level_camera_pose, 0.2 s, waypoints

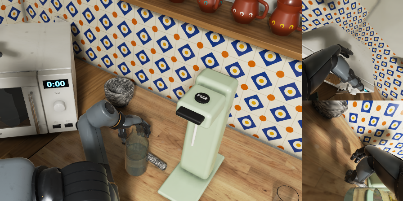R -10 877 821, 27 96 -13, 64 -8 76, 56, tips 17 10 124, 27 83 125, 6 83 125, -16 83 121. L -449 527 832, 78 40 49, 61 -26 -75, 96, tips 17 13 122, 29 -106 124, 6 -107 125, -18 -107 121. Camera 1831, 4 64 77, 100 -6 0
R498719455527596487564492576056t500500500i500500500m500500500r500500500 L388632458578540549561474425096t500500500i500500500m500500500r500500500

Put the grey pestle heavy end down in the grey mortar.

R497721455527596487564493576056
